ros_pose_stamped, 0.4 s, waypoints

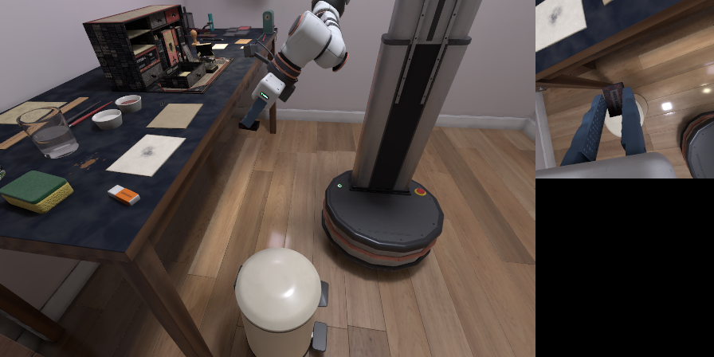R 331 -481 794, 9 -58 -81, -99 4 -13, 28. Camera 881 -340 1073, -75 -15 -64, -16 99 -4
pose: {position: {x: 0.3307, y: -0.4808, z: 0.7936}, orientation: {x: 0.644, y: -0.699, z: 0.257, w: 0.175}}
gripper: {position: 0.0283}

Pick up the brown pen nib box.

pose: {position: {x: 0.3993, y: -0.3647, z: 0.7512}, orientation: {x: 0.768, y: -0.530, z: 0.341, w: 0.114}}
gripper: {position: 0.0254}
